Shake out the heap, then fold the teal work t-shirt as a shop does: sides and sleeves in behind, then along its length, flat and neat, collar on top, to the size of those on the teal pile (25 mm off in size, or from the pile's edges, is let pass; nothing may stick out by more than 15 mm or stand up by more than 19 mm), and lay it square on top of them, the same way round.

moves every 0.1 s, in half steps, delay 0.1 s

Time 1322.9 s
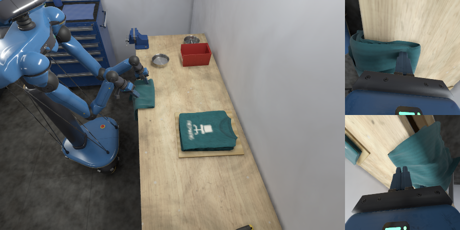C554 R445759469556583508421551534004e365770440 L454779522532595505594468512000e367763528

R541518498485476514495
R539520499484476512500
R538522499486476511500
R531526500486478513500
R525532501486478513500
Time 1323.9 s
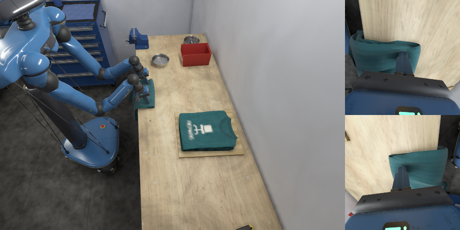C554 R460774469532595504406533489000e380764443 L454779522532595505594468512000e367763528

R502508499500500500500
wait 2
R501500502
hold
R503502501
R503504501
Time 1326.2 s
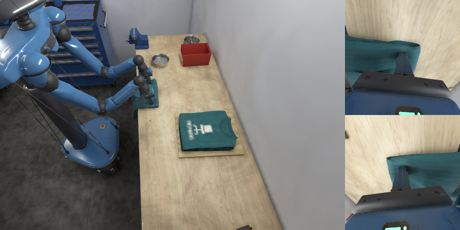C554 R469778470531595504406531488000e385761444 L461778522530595505595470512000e373759528

R533496504 L533498504
R533498504 L535498503
R533498504 L535498503
R531498505 L534496506
R533496504 L533498504
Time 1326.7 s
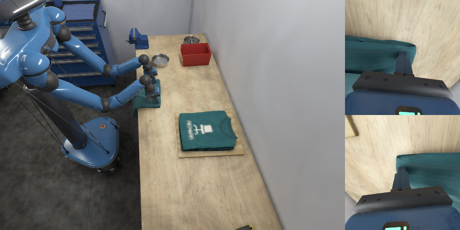C554 R479777472531595504406531488000e393755446 L471777524530595505595470512000e382753528

R531496505 L533498504
R531496505 L533496504
R531496505 L531498505
R529498504 L530498503
R526496503 L529498504
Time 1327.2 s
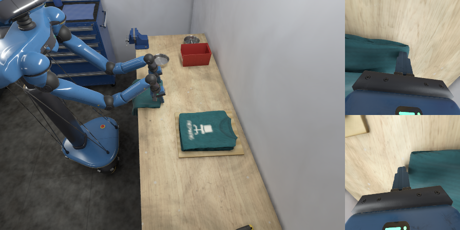C554 R487776473531595504406531488000e398750447 L479777525530595505595470512000e387748528

R523496502 L524500504
R521498501 L519500502
R514498502 L514500502
R507498501 L509500500
R503500501
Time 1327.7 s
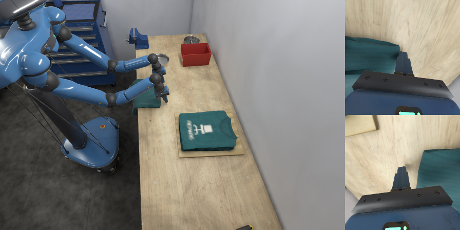C554 R493775473531595504406531488000e403745448 L486777526530595505594470512000e391744528

L500500500
R500500500 L500500500
hold
hold
hold
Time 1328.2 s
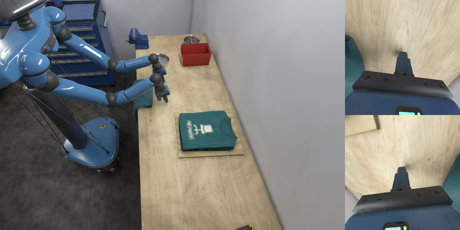C554 R493776474531595504406531488000e403745448 L486777526530595505594469512000e392743528

hold
hold
hold
hold
hold
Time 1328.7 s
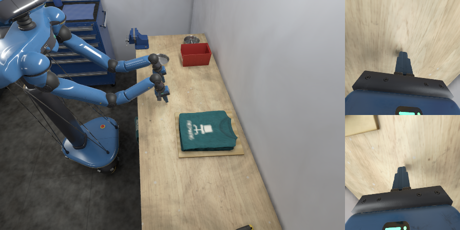C554 R493776474531595504406531488000e403745448 L486777525530595505594469512000e392743528

hold
hold
hold
hold
hold
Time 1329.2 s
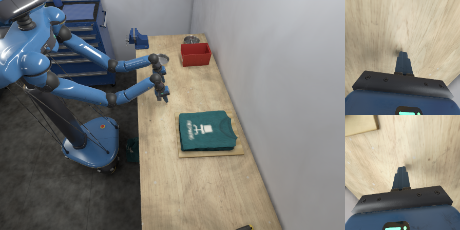C554 R493776474531595504406531488000e403745448 L486777525530595505594469512000e392743528

hold
hold
hold
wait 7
R489484496501500497500 L489482501499500498500
R479468494501500493500 L479464502499500494500
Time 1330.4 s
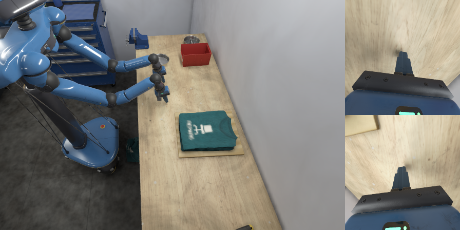C554 R493776474531595504406531488000e403745448 L486777525530595505594469512000e392743528

R464454491500500491500 L464448500501500488500
R450448489501500488500 L453440499502502486500
R443456488502500486500 L444450499502502486500
R440468487501500484510 L439464498501500484510
R433476486502500481507 L432474498502500481507
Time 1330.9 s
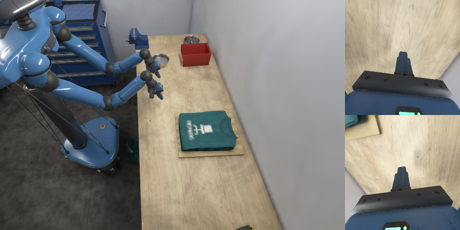C554 R483764471541591505409541489000e395753446 L476764525541591505591459511000e384752528

R426480485502498481508 L428480497502500481508
R423482484502500481500 L420484497502500481500
R421484483501500479500 L418484496504500480510
R421488483501500479500 L420488497504500480500
R423492484502500481504 L421494498502500481500
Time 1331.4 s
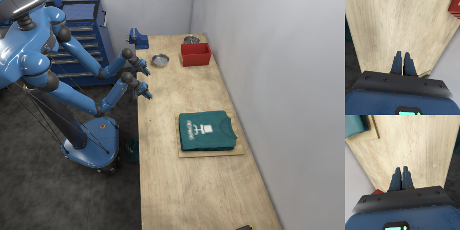C554 R463759467557582507419557490006e376766441 L455758525557582507581443510010e364765528

R426502485503500488500 L423502497502500486500
R428510484501500493500 L426508498501500493500
R429518481499500494500 L428518499500500496500
R430526481501500493500 L429526501502500495500
R432534480502500495500 L428534502502500495500
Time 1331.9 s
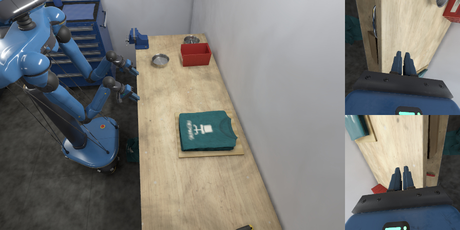C554 R442760462566574508426567490010e353774433 L434760524566575507574433509010e341773530

R431542482500500496500 L429542501500500496500
R433550481500500496500 L429550501500500496500
R438552481502500495500 L434552501501500493500
R448546485502500495500 L448546503
R463534489500500496500 L463534502501500497500
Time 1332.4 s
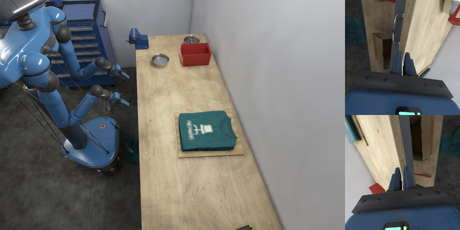C554 R424772457570571509430571491010e324773418 L415772524570571508570429509010e309774537

R481518494 L480518501
R496506497
hold
hold
R500500500 L500500500
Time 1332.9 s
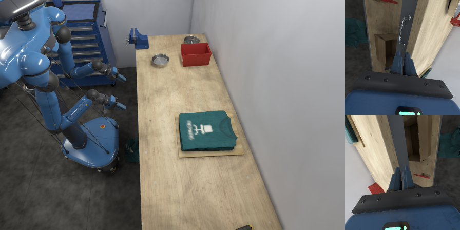C554 R419776455572569509431572491010e316771412 L410776525571570509569428509010e300772540

R500504500 L500504500
R500508500e500510500 L500510500e498508501
R500516500e500518500 L500516500e500518500
R500522500e503526501 L500520500e500524500
R500526500e501530502 L500526500e500530500
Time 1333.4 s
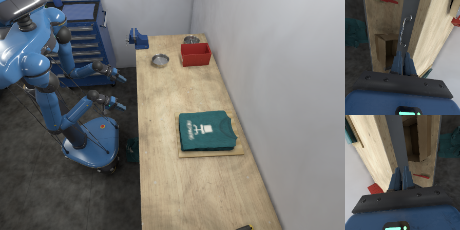C554 R419778455572569509431572491010e315773412 L410779525571570509569428509010e300774540

R500532500e500536500 L500534500e500536500
R500540500e500540500 L500540500e498538501
R500546500e497540499 L500544500e496540502
R500550500e496538497 L500550500e494538501
R500546500e496538497 L500548500e494538501
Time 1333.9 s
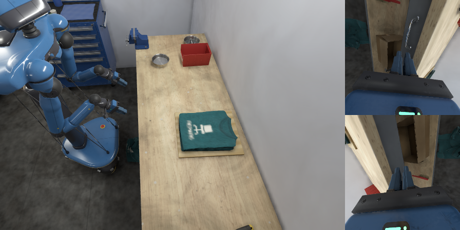C554 R419789455572569509431572491010e315782412 L410789525571570509569428509010e300783540

R498540501e499538498 L500540500e498538501
R498538501e500540500 L500536500e500538500
R500538500e500540500 L500536500e500540500
R500538500e501540502 L500538500e498540501
R500540500e500540500 L500540500e498540501
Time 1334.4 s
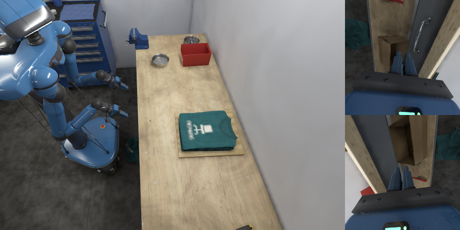C554 R419801455572569509431572491010e315793412 L410800525571570509569428509010e299794540

R500538500e501540502 L500540500e500540500
R500540500e500540500 L500540500e498540501
R500538500e500540500 L500538500e498540501
R499538498e501540502 L500538500e500540500
R500540500e500540500 L500540500e498540501
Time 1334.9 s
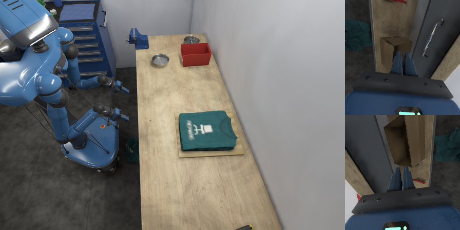C554 R419813455572569509431572491010e315806412 L410813525571570509569428509010e299807540

R500540500e500540500 L500540500e498540501
R500538500e501540502 L500538500e500540500
R500538500e501540502 L500536500e500540500
R500538500e501540502 L500538500e500540500
R500538500e500540500 L500538500e498540501
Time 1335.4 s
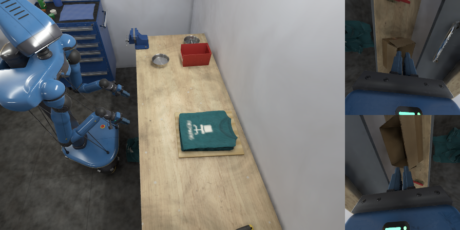C554 R419824455572569509431572491010e315817412 L410824525571570509569428509010e299818540

R500538500e500540500 L500538500e498540501
R500538500e500540500 L500538500e500540500
R500538500e501540502 L500538500e500540500
R500540500e500540500 L500542500e498540501
R500540500e500540500 L500540500e498540501
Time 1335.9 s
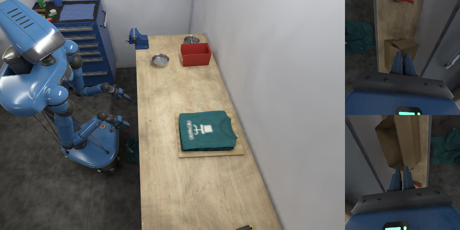C554 R419833455572569509431572491010e315826412 L410833525571570509569428509010e299827540

R500540500e500540500 L500538500e498540501
R500538500e500540500 L500536500e500540500
R500540500e500540500 L500540500e498540501
R500538500e500540500 L500538500e500540500
R500538500e500540500 L500540500e498540501
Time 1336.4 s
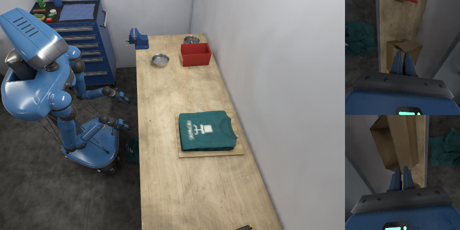C554 R419845455572569509431572491010e315837412 L410844525571570509569428509010e299838540

R500538500e500540500 L500540500e498540501
R500540500e500540500 L500540500e498540501
R500540500e500540500 L500538500e498540501
R500538500e500540500 L500538500e500540500
R500538500e500540500 L500538500e500540500
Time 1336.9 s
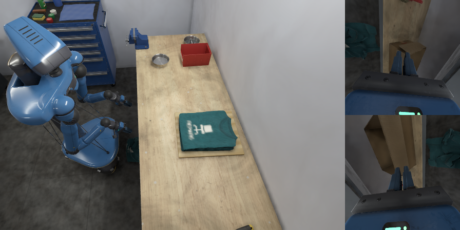C554 R419856455572569509431572491010e315848412 L410855525571570509569428509010e299849540

R500538500e500540500 L500538500e500540500
R500540500e500540500 L500540500e498540501
R500540500e500540500 L500540500e498540501
R498538501e500540500 L500538500e500540500
R498536501e500540500 L500536500e500540500
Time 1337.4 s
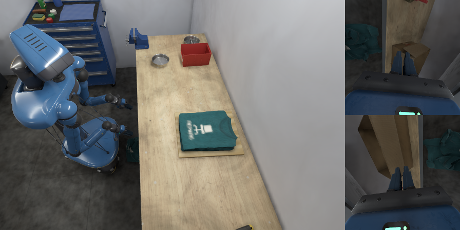C554 R419866455572569509431572491010e315859412 L410866525571570509569428509010e299860540

R499534498e503540501 L500534500e502540499
R500530500e504542505 L500530500e504542500
R500524500e506534504 L500522500e504534500
R500516500e503522501 L500514500e502520499
R500508500e500510500 L500508500e498508501
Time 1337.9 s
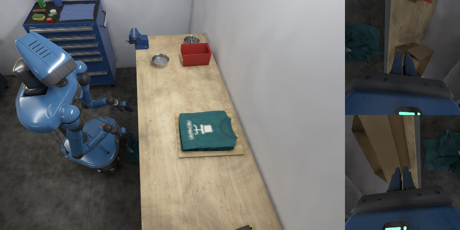C554 R419875455571569509431572491010e316870412 L410875525571570509569428509010e300871540

hold
hold
R505518502499500503500 L505518497
R511538504500500504506 L512538497499500503506
R519558506499500507500 L518558496499500507500
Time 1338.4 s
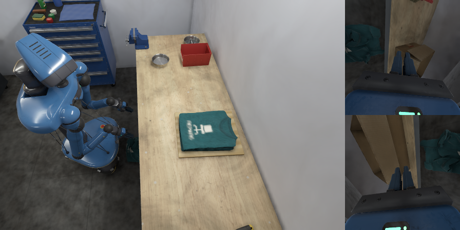C554 R419878455571570509431572491010e316871413 L411877525571570509569428509010e300872540

R521572507499500507511 L524572495500500509511
R524578508500500509500 L528580493498500510500
R524580508498500510511 L526580494497500508505
R524578508498500510500 L524578495499498507500
R522574509500500509500 L524574495500498509500
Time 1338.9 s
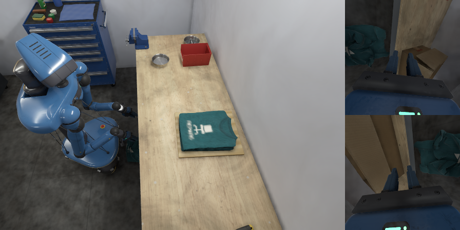C554 R426899458565576508425565490026e320872416 L418899523565576508575434510026e305873538

R517562507499500507500 L520562495499500507500
R513544505 L514544497498500505500
R505522502499500503500 L506522499
R503506501501500502503 L502506499500500500503
hold
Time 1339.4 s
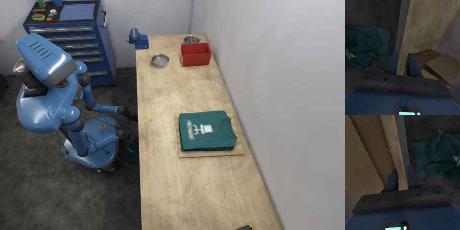C554 R430911459561579507422561490026e323873418 L422911522561579508578438511026e309874537

R500498500
L500498500
R498500501500500500503
hold
R500500500
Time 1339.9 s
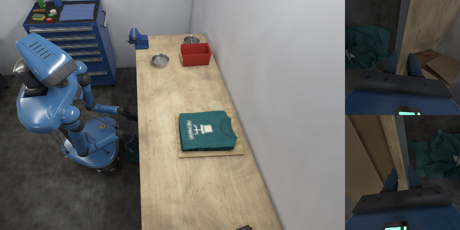C554 R430911459561579508422561490029e323873418 L422911522561579508578438511029e309874537

hold
hold
hold
hold
R499498498
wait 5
R500502500 L500502500
R500510500e500512500 L500510500e500512500
R500522500e500526500 L500522500e500526500
R500534500e500538500 L500534500e500538500
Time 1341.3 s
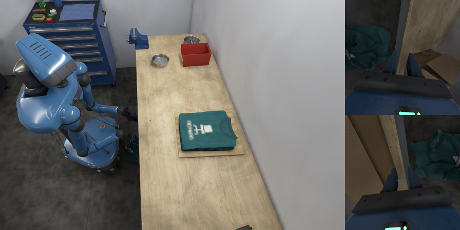C554 R430912459561579508422561490029e323874418 L422913522561579508578438511029e309875537

R501544502e500542500 L500544500e500542500
R500552500e500542500 L500552500e500542500
R500550500e499540498 L500550500e500540500
R500544500e500540500 L500544500e500540500
R500540500e500540500 L500540500e500540500
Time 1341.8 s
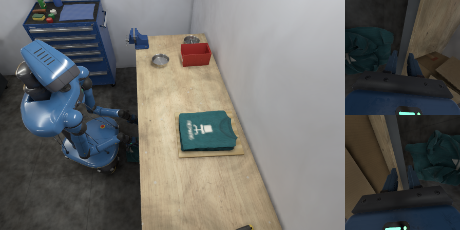C554 R430925459561579508422561490029e323885418 L422925522561579508578438511029e308886537

R500540500e500540500 L500540500e500540500
R500536500e500540500 L500538500e500540500
R500536500e500540500 L500538500e500540500
R500538500e500540500 L500538500e500540500
R500540500e500540500 L500538500e500540500
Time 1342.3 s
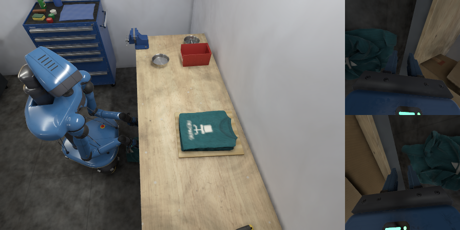C554 R430936459561579508422561490029e323896418 L422936522561579508578438511029e308897537

R500538500e500540500 L500538500e500540500
R500538500e500540500 L500538500e500540500
R500540500e500540500 L500540500e500540500
R500542500e500540500 L500540500e500540500
R500538500e500540500 L500538500e500540500
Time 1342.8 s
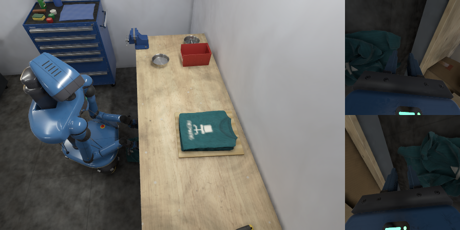C554 R430947459561579508422561490029e323907418 L422947522561579508578438511029e308908537

R500530500e500540500 L500530500e500540500
R500518500e500532500 L500518500e502532499
L500506500
R500500500
hold
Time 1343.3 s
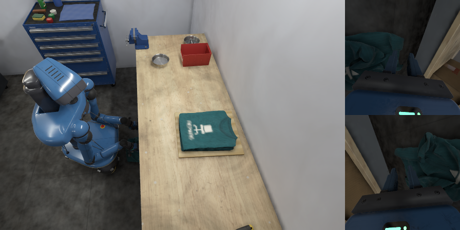C554 R430954459561579508422561490029e323916418 L422954522561579508578438511029e309917537

hold
hold
R504512503500500500496 L505512497500502500496
R511528504499500498490 L511526495500502500491
R518540505 L516538492
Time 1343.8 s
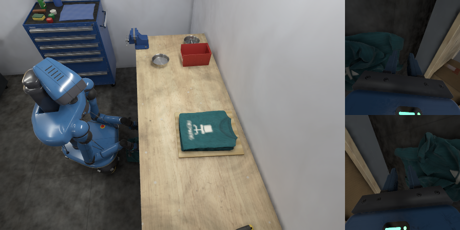C554 R430955459561579508422561490029e323916419 L422955522561579508578438510029e309916536

R516536506 L513530494
R508520503 L505514497
hold
hold
hold
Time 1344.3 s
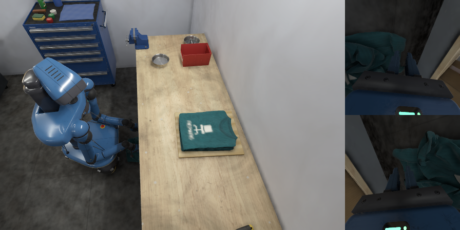C554 R433962460561579508422562490019e325916420 L425961521561579507578438510020e311917536

hold
hold
L500498500500500500480
hold
L500500500
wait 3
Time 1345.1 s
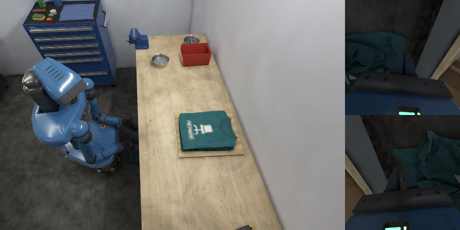C554 R433962460561579508422562490019e325916420 L425961521561579507578438510002e311917536

hold
hold
hold
R500500500500500500481
hold
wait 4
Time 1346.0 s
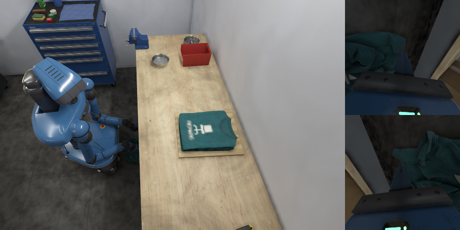C554 R433962460561579508422562490000e325916420 L425961521561579507578438510000e311917536

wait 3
R500494500 L500494500
R500480500e500482500 L500482500e500482500
R500466500e500464500 L500466500e500464500
R500456500e500456500 L500456500e500456500
R500456500e500458500 L500456500e500458500
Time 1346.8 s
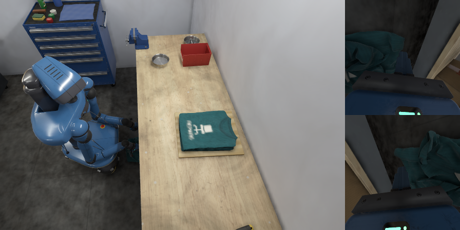C554 R433957460562578508422562490000e325912420 L425956521562579507578438510000e311913536

R500460500e500458500 L500460500e500458500
R500474500e500470500 L500474500e500470500
L500490500
hold
hold
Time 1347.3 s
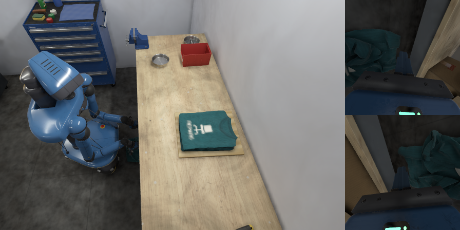C554 R433949460561579507422562490000e325904420 L425948521561579507578438510000e311904536

hold
hold
B497500500
B486500500
B471500500
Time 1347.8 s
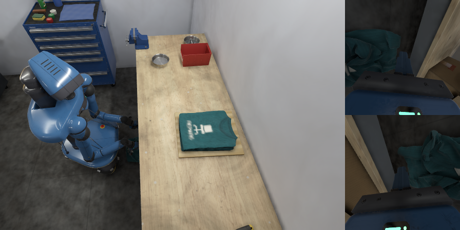C554 R431950460561579507422562490000e323904419 L423949521561579507578438510000e309904536

B459500499
B456500499
B462500500
B476500500
hold
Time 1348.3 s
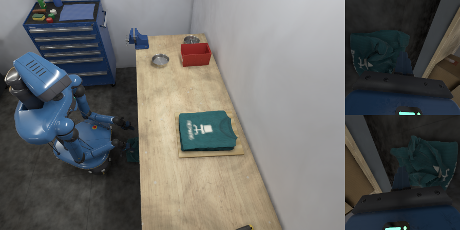C554 R411949457562578507422562490000e305904417 L403948518562578507578438510000e291904533

hold
hold
hold
hold
hold
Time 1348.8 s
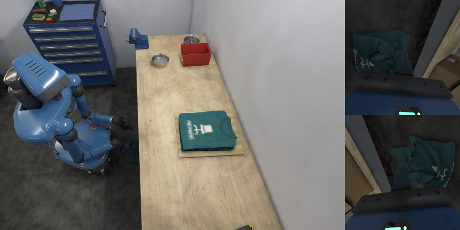C554 R411949457562578507422562490000e303904416 L403948517562579507578438510000e289904533

R517504503 L519506502
R537510507 L538512504
R555520509 L555522504
R568528511 L569530504
R571534512 L572536503501500497500
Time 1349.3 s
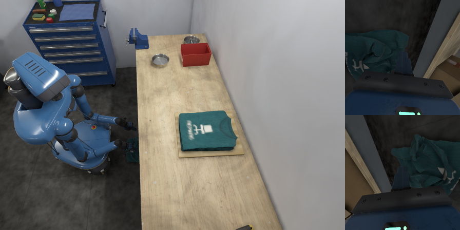C554 R420953458561579507422562490000e310905420 L413952518562579507578438510000e296905531

R566538512501500497500 L570540502
R563542511 L567544501
R560544513 L563546501
R555550513 L557552499
R552556510501500497500 L554558496501500497500
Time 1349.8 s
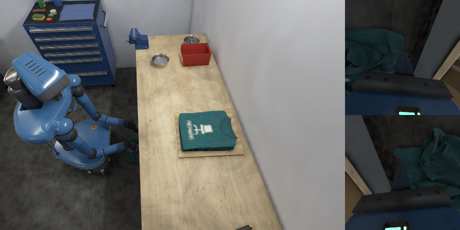C554 R439964462562578508423563490000e327904427 L431964519562578507577437510000e315904527

R547562510 L551562495
R545562509501500497500 L547562495501500497500
R535550508 L536550496
R522536505 L523536498
R512518501 L513518498
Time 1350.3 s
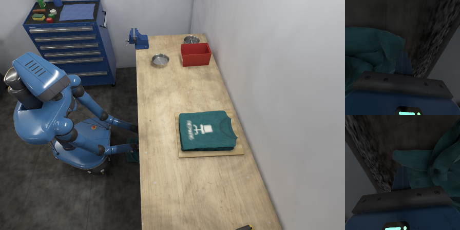C554 R450980464564577508424564491000e344900434 L444980518564577508576436509000e335898524

hold
R500500500
hold
L498502501
R500508500e500510500 L500510500e500510500
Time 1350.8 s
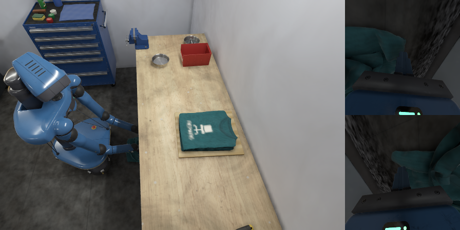C554 R451981464564577508424564491000e348899435 L445981517564577508576436509000e339897524

R500524500e500526500 L500524500e500526500
R500536500e500538500 L500534500e498538501
R500532500e500536500 L500532500e498536501
R500518500e500522500 L500520500e500522500
hold
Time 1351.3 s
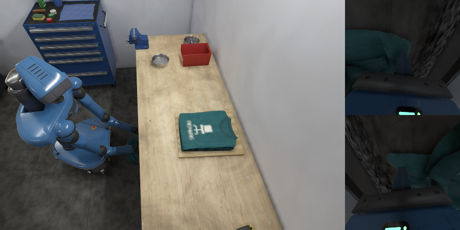C554 R451988464564577508424564491000e348906435 L445989518564577508576436509000e339903524

R500500500
hold
hold
hold
R500502500 L500502500
R500506500e500508500 L500506500e500508500
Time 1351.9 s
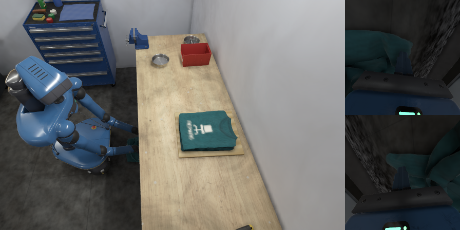C554 R451989464564577508424564491000e348906435 L445989517564577508576436509000e339904524

R500508500e498512501 L500508500e498512501
hold
hold
hold
hold
L500502500
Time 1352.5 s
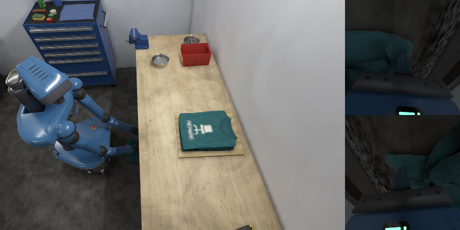C554 R451990464564577508424564491000e347908435 L445990518564577508576436509000e338906524

L502506499
L503510501
L503510501
L502510499
L502510499
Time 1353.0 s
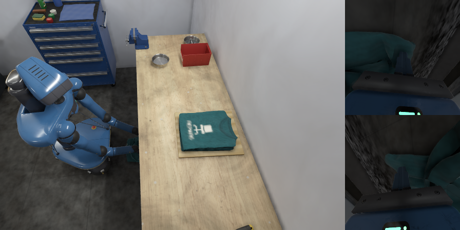C554 R451990464564577508424564491000e347908435 L445992518564577508576436509000e341905523

L503510501
L501510502
L502510499
L503510501
L503510501
